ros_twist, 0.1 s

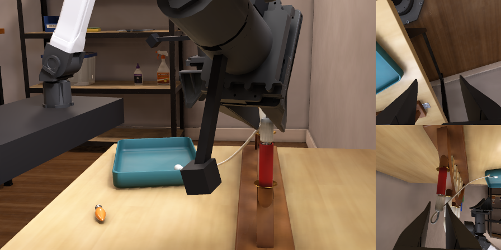R 608 -149 147, 23 84 -49, -97 25 -3, 27. L 393 299 87, 6 2 -100, 5 100 2, 75. Camera 675 -632 257, -30 93 -23, 95 30 -1

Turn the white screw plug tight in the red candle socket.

right_twist: {linear: {x: -0.013, y: 0.004, z: -0.001}, angular: {x: 0.04, y: 0.07, z: 0.01}}
right_gripper: {position: 0.011}
left_twist: {linear: {x: 0.000, y: 0.000, z: 0.000}, angular: {x: 0.00, y: 0.00, z: 0.00}}
left_gripper: {position: 0.075}
